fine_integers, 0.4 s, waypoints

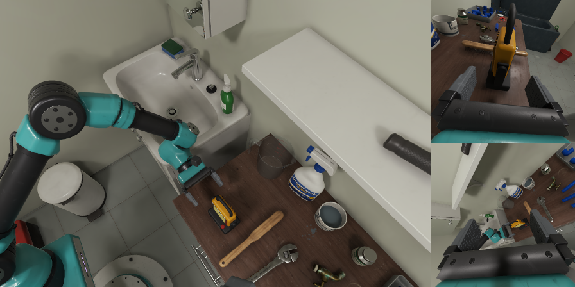R 549 -219 507, 83 25 -50, -13 -79 -60, 94. L 628 84 97, 15 -96 -25, -99 -15 0, 94. Camera 546 -160 922, 21 42 -88, 86 -51 -3
54871,-21926,50724,-22894,5647,-11646,9400,62830,8402,9657,15176,-13036,11818,9400

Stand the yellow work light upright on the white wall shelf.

54868,-21928,50725,-22895,5647,-11645,9400,63457,5862,9752,15075,-13001,11754,6963
